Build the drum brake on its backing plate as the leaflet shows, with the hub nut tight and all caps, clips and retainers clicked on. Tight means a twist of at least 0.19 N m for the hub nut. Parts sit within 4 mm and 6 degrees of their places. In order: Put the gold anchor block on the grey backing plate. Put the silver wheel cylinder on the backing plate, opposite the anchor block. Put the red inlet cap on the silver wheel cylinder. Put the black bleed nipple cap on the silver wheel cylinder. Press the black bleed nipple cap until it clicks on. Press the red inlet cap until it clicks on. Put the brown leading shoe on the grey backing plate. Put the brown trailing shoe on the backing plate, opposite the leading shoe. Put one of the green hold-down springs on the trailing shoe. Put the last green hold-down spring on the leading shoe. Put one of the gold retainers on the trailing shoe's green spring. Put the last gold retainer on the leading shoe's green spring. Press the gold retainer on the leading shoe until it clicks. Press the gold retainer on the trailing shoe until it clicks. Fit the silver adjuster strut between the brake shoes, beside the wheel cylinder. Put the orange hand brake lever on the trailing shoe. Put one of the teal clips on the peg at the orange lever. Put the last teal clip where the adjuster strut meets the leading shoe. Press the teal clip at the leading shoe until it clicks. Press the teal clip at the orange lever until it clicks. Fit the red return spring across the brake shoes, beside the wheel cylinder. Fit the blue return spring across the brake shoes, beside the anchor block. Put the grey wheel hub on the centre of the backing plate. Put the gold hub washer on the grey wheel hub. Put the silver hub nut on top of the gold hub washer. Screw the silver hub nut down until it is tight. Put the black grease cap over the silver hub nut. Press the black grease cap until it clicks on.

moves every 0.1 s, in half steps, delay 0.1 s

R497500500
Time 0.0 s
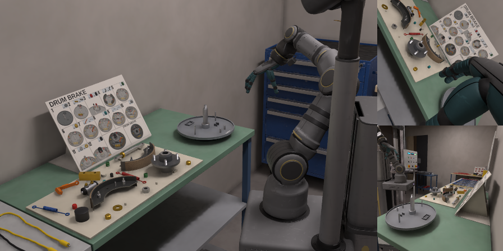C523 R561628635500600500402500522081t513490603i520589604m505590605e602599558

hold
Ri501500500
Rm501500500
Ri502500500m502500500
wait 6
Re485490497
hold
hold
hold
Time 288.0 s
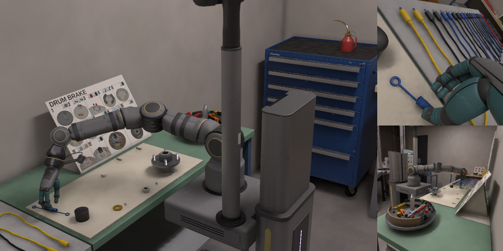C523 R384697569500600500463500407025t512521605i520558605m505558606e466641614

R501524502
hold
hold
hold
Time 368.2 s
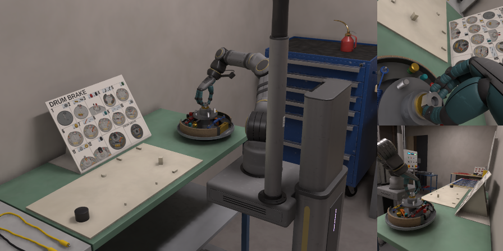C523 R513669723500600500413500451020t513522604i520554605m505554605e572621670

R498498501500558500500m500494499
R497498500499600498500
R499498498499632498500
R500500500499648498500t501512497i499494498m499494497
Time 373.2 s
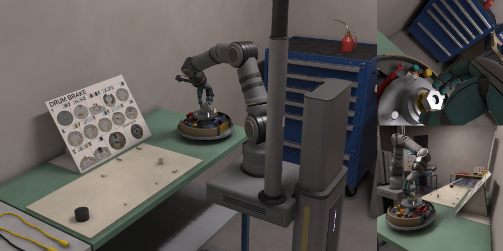C523 R513669723500600499556501583035t513515605i520563605m506563606e545595642

R500498500501362502500e561482468
R501498502502374503500
R502496506502380503500
R502496506504382505500e586516540
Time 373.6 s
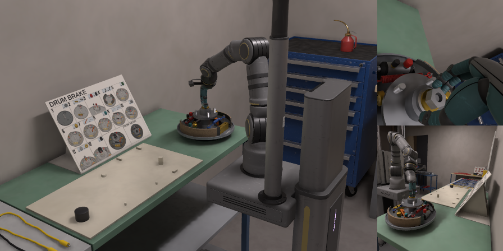C523 R513670722501600498485502599035t513515605i520563605m506563606e554591635

R500494507504380505500
R498492507502370506500
R498488507500360507500
R499488506500352507500
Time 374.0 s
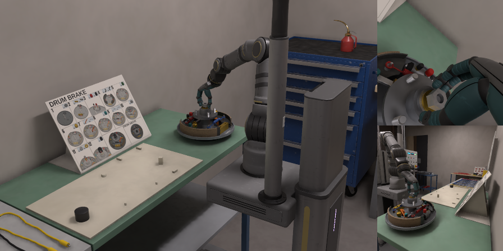C523 R513671722503600499430503571035t513515605i520563605m506563606e567595642

R502490506499348508500
R504496505499348506500
R504500502498354504500
R504504502497392502500
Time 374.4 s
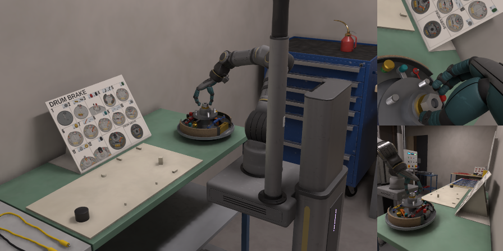C523 R512669723501600501400501502035t513515605i520563605m506563606e578610659

R503504500497434502500
hold
hold
hold
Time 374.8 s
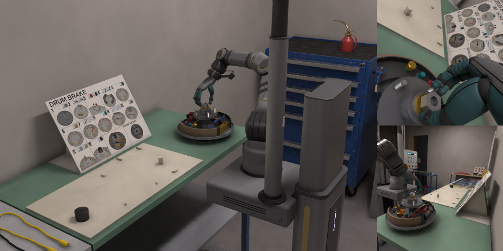C523 R513669723500600501410500457035t513515605i520563605m506563606e574620669

hold
Rt500503500i500497500m500496500
Rt500505500i500495500m500494500
Rt500505500i500495500
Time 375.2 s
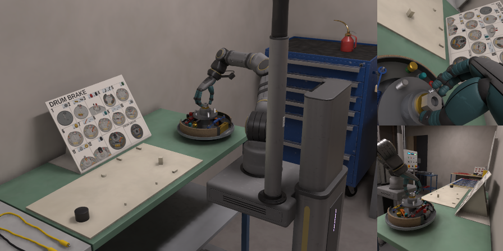C523 R513669723500600500410500456033t513516605i520562605m506562606e573621669

Rt500505500i500494500m500494500
Rt500505500i500494500m500494500
Rt500505500i500494500m500494500
Rt499500500i500494500m500499500
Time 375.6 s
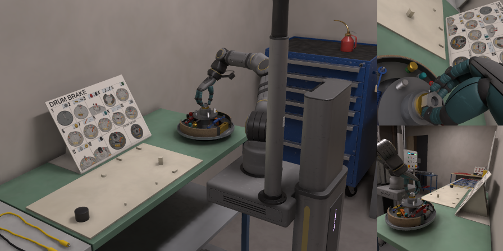C523 R513669723500600500410500456022t513521605i520555606m506555606e573621669

Rt500505499i499498499m500497498
Rt501511497i499496498m499494497
Rt501516495i498494497m499492496
Rt501512497i499495499m499494498
Rt501512497i499494499m500493498
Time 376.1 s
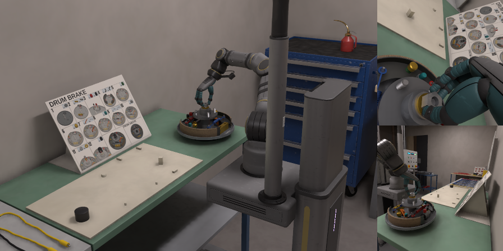C523 R513669723500600500410500456019t513523604i520554605m505554605e573621669

R498498501500508500500
R498498501499544498500t500513497i499493498m500492497
R498498501499588498500
R499498498499624498500
